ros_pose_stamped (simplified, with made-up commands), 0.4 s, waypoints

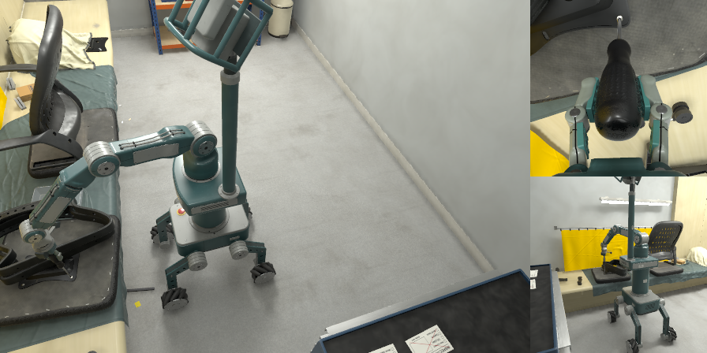R 649 159 262, 0 -1 -100, -93 36 0, 31. Base. Camera 192 1013 1569, -28 -59 -75, -94 33 9
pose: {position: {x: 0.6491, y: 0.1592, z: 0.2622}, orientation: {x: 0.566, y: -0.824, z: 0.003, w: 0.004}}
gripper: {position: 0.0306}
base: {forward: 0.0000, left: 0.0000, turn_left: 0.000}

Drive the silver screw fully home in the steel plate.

pose: {position: {x: 0.6477, y: 0.1567, z: 0.2589}, orientation: {x: 0.131, y: -0.991, z: 0.003, w: 0.001}}
gripper: {position: 0.0000}
base: {forward: 0.0001, left: -0.0001, turn_left: 0.000}
